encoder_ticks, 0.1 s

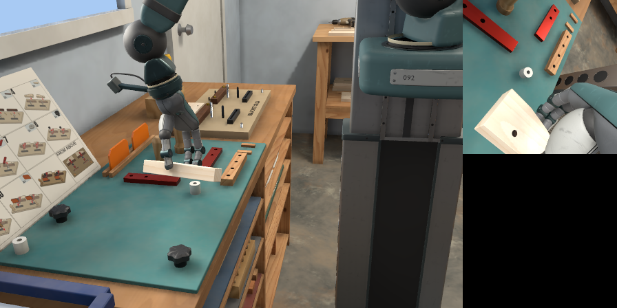R joints 72 47 99 51 122, 225 -452 932, 51 12 -85, -83 34 -44, 47, tips 15 15 124, 24 77 125, 6 75 125. Torso joints 756. Base. Camera 960 -156 1284, -89 -23 -39, -24 97 -3
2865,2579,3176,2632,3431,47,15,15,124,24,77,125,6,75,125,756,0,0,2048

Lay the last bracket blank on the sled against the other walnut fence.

2871,2556,3198,2594,3330,32,17,41,118,23,63,122,6,61,121,756,0,0,2048
